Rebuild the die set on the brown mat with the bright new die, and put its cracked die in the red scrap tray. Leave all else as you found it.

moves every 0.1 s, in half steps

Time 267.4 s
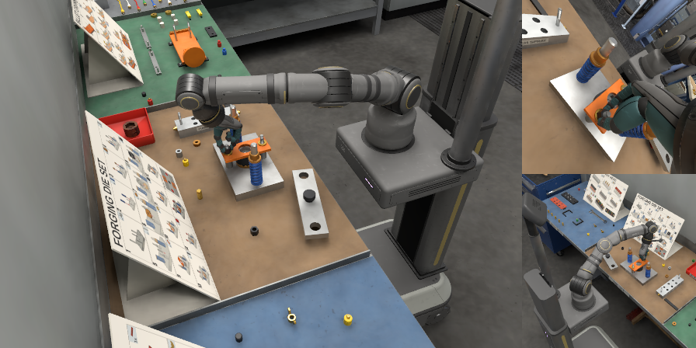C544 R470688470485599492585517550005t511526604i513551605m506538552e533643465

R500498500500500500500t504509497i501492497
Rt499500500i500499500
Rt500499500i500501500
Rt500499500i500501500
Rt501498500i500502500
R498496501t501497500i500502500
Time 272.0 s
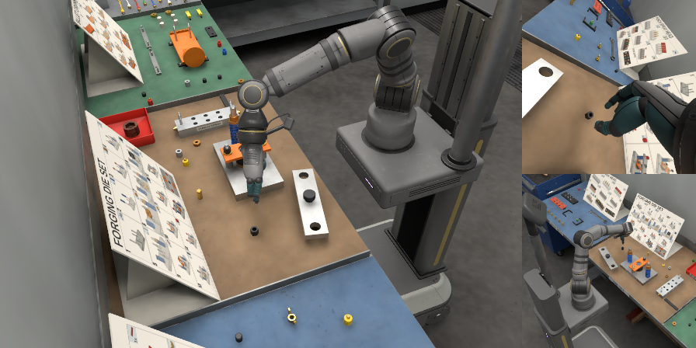C544 R489685422500600503491503400017t512519604i513560606m505537562e562614470

R483598444493448499500e426572444
R491582467496470500500
R496552486
hold
hold
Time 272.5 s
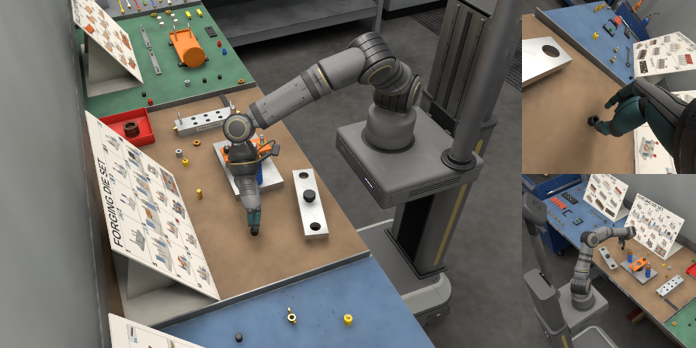C544 R487698416500600501509501400017t512519604i513560606m505537562e552625462

hold
hold
R496512502499504498500
R493526503499510498500
R493536503
R495536504
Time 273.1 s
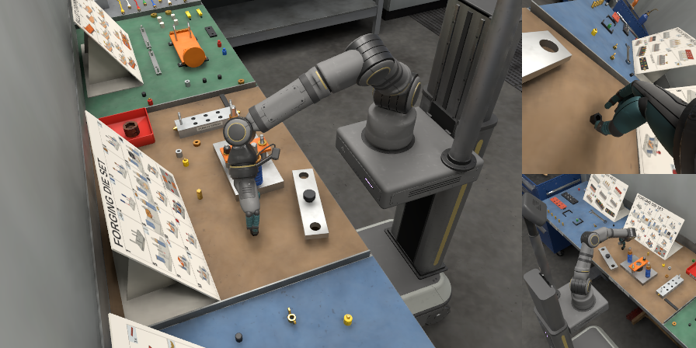C544 R487702416501600501506501400017t512519604i513560606m505537562e551625462

R499532503
R499526503t501502501i500497500
Rt501504501i500494500
Rt501505500
Rt500506500i500494500
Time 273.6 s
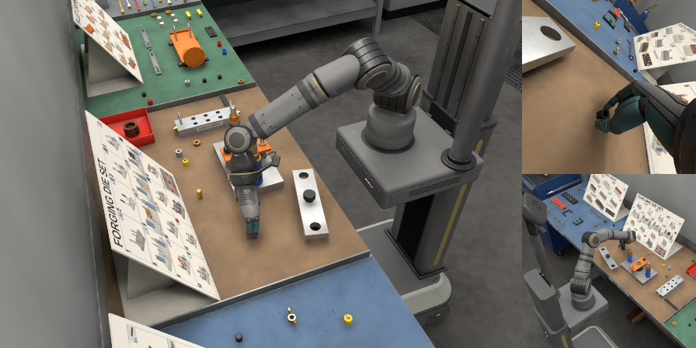C544 R487706416501600501505501400011t513522605i513555606m505537562e550627461

R500500500t500505500i500494500
Rt499505500i500494500
Rt500502499i500497499
Rt501506498i501494498
Rt501510497i502491497m500500497
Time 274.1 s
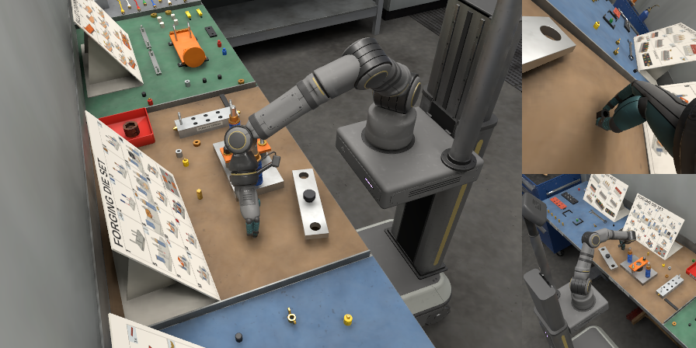C544 R487706416501600501505501400006t513525605i513551606m505537562e550627461

Rt501512496i502489496
hold
Rt501512497i501489496m500500497
hold
R499486503m500500497
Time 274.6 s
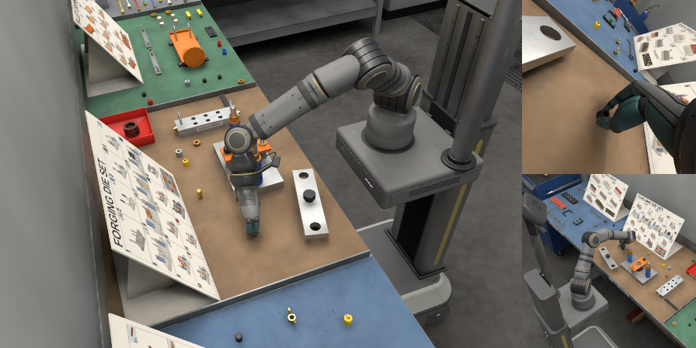C544 R487707416501600501505501400005t513526604i513551605m505537558e550627461

R499464503
R499438503m500500498
R498420501500498500500
R500402500500494500500m500500498e517478514
R500384500500488500500e514480516
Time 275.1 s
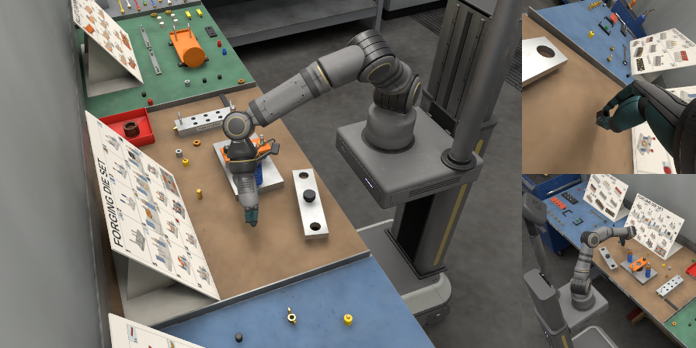C544 R486695416500600501506501400005t513526605i513551605m505537555e552623464

R500368513500482500500e509478520
R501360535500476500500m500501498e501478530
R503374567500466500500e494478538
R506402603500452500500e484482543
R506436632499444498500e478486543
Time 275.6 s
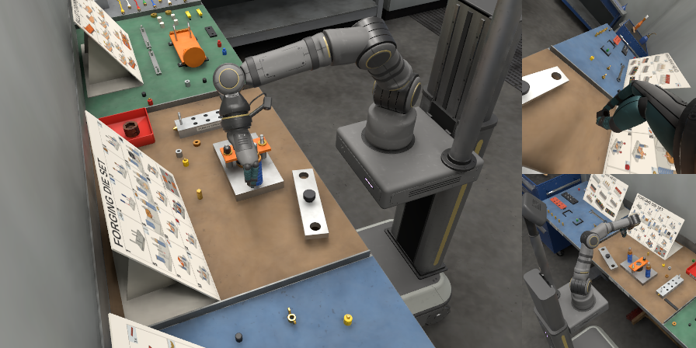C544 R487670424500600501525501403005t513526605i513551605m505538552e553619470

R508464651501440497500e477490541
R509484657501442497500
R511494660501444497500
R511500660499444498500
R511506660499442498500
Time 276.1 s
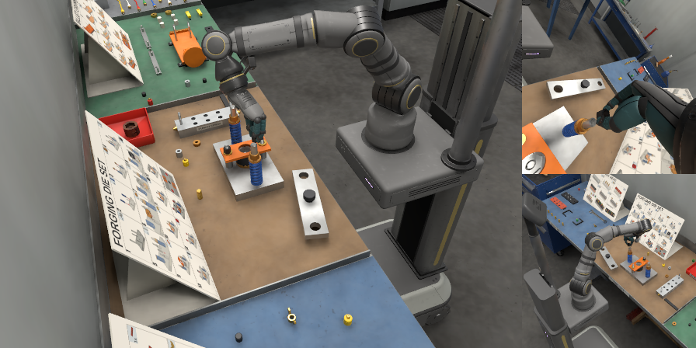C544 R490665455500600501560501420005t513526605i513551605m505538552e549617478

R509526643501446497500
R507554614501454497500e478502534
R504574575501466497500
R502576543502478499500
R502560519
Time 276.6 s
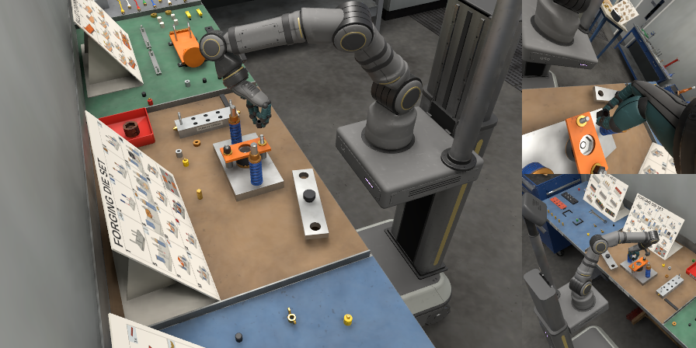C544 R491675477501600500581500441005t513526605i513551605m505538552e545617484

hold
R501516502500498500500
hold
hold
hold
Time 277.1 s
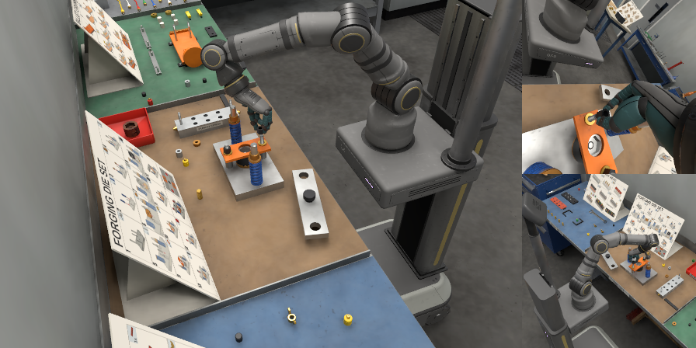C544 R492679477500600501582500443005t513526605i513551605m505538552e544618484

hold
R503504501
R503508501
R503512501
R501512502
R501512502
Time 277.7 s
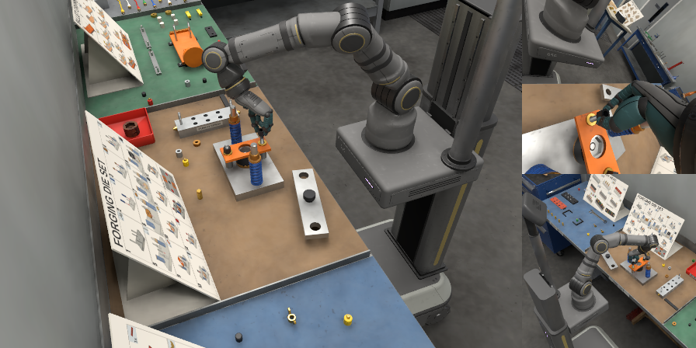C544 R492681477500600501582500443005t513526605i513551605m505538552e544618484

R501512502
R500512500
R500512500
R498512501
R498512501
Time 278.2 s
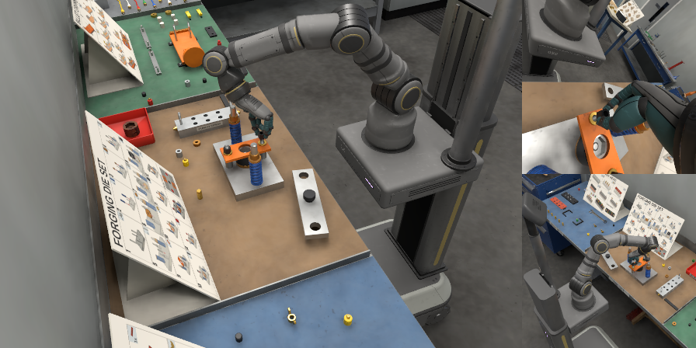C544 R492684477500600501582500443005t513526605i513551605m505538552e544618484

R498512501
R500512500
R501512502
R501512502
hold
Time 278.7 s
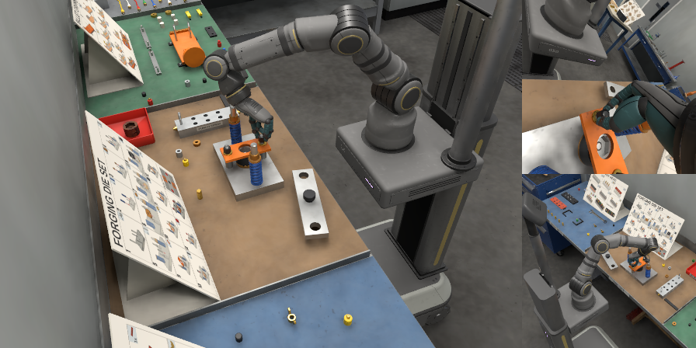C544 R492686477500600501582500443006t513526605i513551605m505538552e543619483

hold
hold
R500502500500546500500
R500502500501594502500
R500502500501632502500
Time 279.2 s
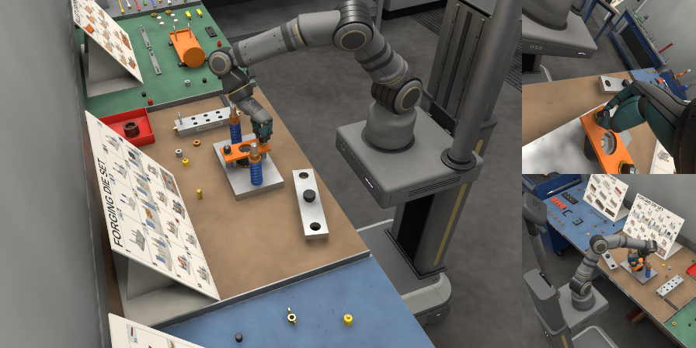C544 R492687477500600501563501423005t512526605i513550605m505538552e545617485

R498502501500646500500e584448534
R498502501498650501500
R498502501498650501500
R501502502498650501500
R501504502500646500500
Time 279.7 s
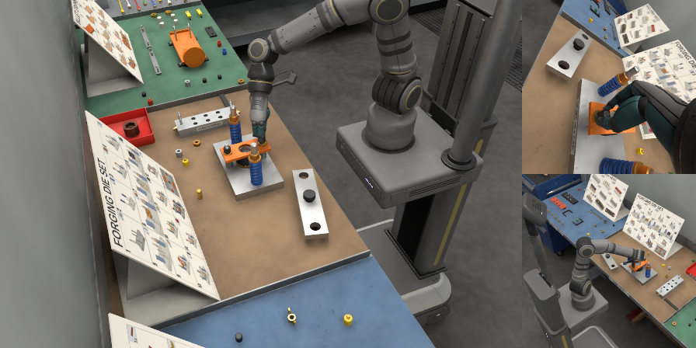C544 R492687477500600502465502406005t512527605i513551605m505538552e565606494

R501504502500634500500
R501502502501620502500
R499502503500608504500
R498500501500598504500t504509497
R500502500500592504500
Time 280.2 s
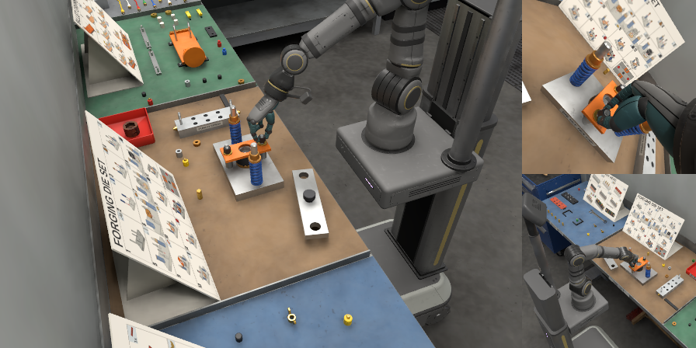C544 R492687478501600501408501461005t513528604i513553606m505538552e582604506

R500502500501588502500
R500502500501588502500
R500502500502596499500
R498502501503608501500
R498502501503622501500
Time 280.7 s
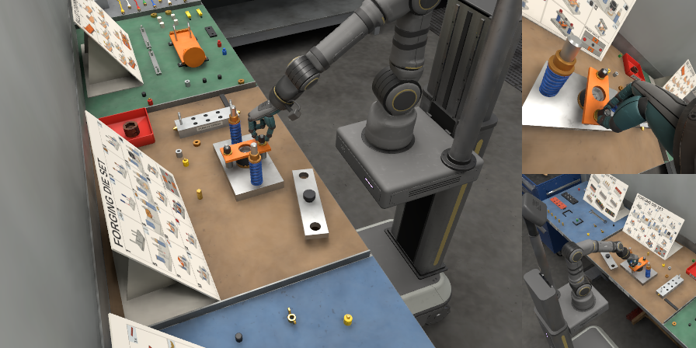C544 R492687477502600500404502527004t513528604i513553606m505538552e584604499

R496502502503636503500
R498502501503644503500
R498502501503648503500
R498502501503650501500
R498502501503650501500
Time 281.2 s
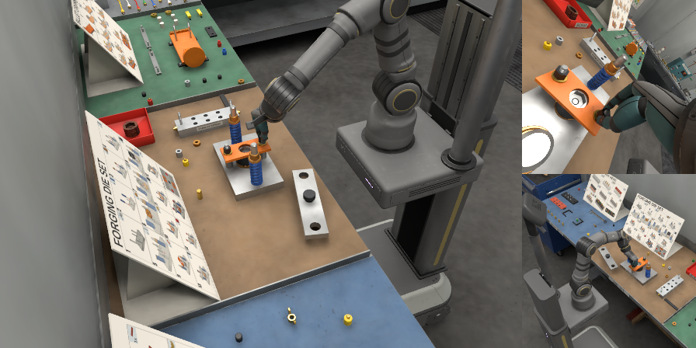C544 R492687477499600499471500596005t513527604i513552605m505538552e564607494

R498502501502650499500
R500502500504648498500
R500502500503616497500
R500502500503570497500
R500502500501530497500
